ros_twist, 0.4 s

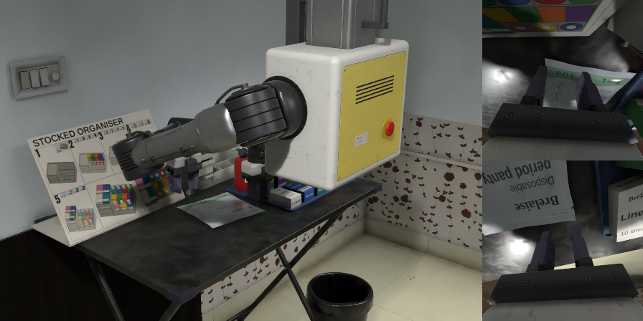R 329 -131 817, 0 0 -100, -19 -98 0, 28. L 537 -34 817, 0 0 -100, -18 -98 0, 46. Base. Camera -679 1087 1467, 63 -71 -33, -75 -66 -1

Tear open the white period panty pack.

right_twist: {linear: {x: -0.001, y: 0.001, z: -0.018}, angular: {x: 0.00, y: 0.00, z: 0.00}}
right_gripper: {position: 0.028}
left_twist: {linear: {x: 0.000, y: 0.000, z: -0.016}, angular: {x: 0.00, y: 0.00, z: -0.01}}
left_gripper: {position: 0.046}
cmd_vel: {linear: {x: 0.000, y: 0.000}, angular: {z: 0.000}}
